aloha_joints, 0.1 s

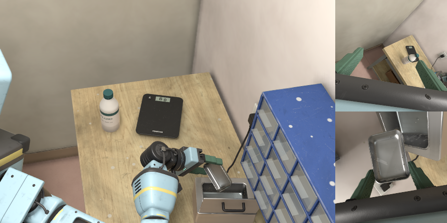R joints 136 99 -105 122 28 -81 5, 453 -638 189, 51 -71 -48, -10 51 -86, 68. L joints 56 105 29 128 -64 65 52, 383 298 461, 77 -39 -50, -20 -90 39, 110. Torso joints 362. Camera -326 -759 1296, 63 23 -74, 39 -92 5
[0.979, 1.830, 0.510, 2.232, -1.115, 1.133, 0.905, 1.00, 2.372, 1.720, -1.826, 2.130, 0.492, -1.410, 0.084, 0.62, 0.362]

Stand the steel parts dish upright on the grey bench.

[0.980, 1.829, 0.510, 2.232, -1.115, 1.133, 0.905, 1.00, 2.347, 1.700, -1.848, 2.161, 0.371, -1.473, 0.228, 0.53, 0.362]
